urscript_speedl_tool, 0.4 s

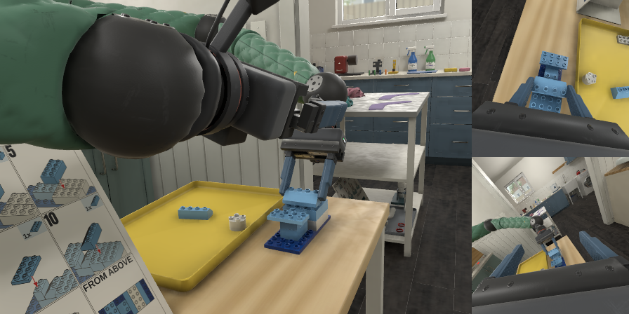R 49 38 424, 55 12 83, 76 33 -55, 110. L 105 243 684, -32 77 -55, -86 0 51, 63. Base. Camera 314, -2 24 97, 100 7 0

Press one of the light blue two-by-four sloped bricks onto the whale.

speedl(in_tool([0.001, -0.003, -0.001, 0.00, 0.00, -0.01]), a=5) # right
rq_move(0) # right
speedl(in_tool([-0.029, 0.004, 0.039, 0.00, -0.06, 0.00]), a=5) # left
rq_move(132) # left
set_base([0.000, 0.000, 0.000])
